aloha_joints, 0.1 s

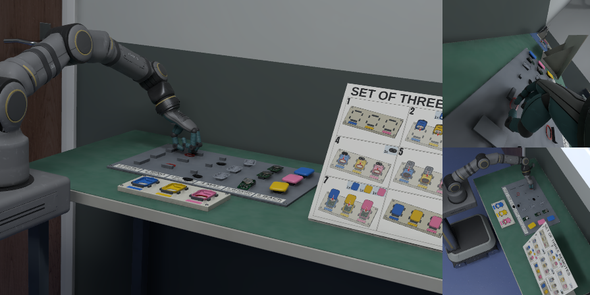R joints -6 62 -16 54 -25 67 101, 608 -121 5, 0 0 -100, -5 -100 0, 5, tips 15 27 91, 15 52 92, 5 37 63. Torso joints 484. Base. Camera -993 -1041 503, 86 44 -25, 47 -88 6
[-0.105, 1.087, -0.278, 0.942, -0.431, 1.178, 1.768, 0.06, 0.015, 0.027, 0.091, 0.015, 0.052, 0.092, 0.005, 0.037, 0.063, 0.484, 0.000, 0.000, 0.000]

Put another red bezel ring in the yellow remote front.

[-0.108, 1.095, -0.278, 0.949, -0.431, 1.165, 1.777, 0.06, 0.015, 0.027, 0.091, 0.015, 0.052, 0.092, 0.005, 0.037, 0.063, 0.484, 0.000, 0.000, 0.000]
